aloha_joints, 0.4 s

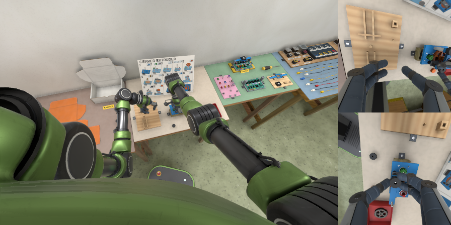R joints -33 45 28 -4 -110 -6, 547 68 118, 4 1 -100, 78 62 4, 14, tips 0 -16 144, 12 14 145, -12 16 145. L joints 19 -1 97 53 -87 99, 492 232 137, 11 -22 -97, 43 -87 24, 29, tips 0 24 145, 12 -23 146, -12 -23 146. Torso joints 826. Base. Head 13 63. Camera 95 17 962, 44 10 -89, 22 -98 0
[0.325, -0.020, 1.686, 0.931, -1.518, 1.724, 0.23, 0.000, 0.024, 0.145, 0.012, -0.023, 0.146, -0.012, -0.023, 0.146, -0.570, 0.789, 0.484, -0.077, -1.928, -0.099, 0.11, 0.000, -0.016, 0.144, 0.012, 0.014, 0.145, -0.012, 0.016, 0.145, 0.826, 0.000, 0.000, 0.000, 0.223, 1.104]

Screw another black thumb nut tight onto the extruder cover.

[0.324, -0.021, 1.688, 0.931, -1.518, 1.725, 0.23, 0.000, 0.024, 0.146, 0.012, -0.023, 0.147, -0.012, -0.023, 0.146, -0.468, 0.652, 0.737, 0.491, -1.845, 0.838, 0.00, 0.000, 0.002, 0.136, 0.012, 0.000, 0.139, -0.012, 0.001, 0.139, 0.826, 0.000, 0.000, 0.000, 0.223, 1.104]
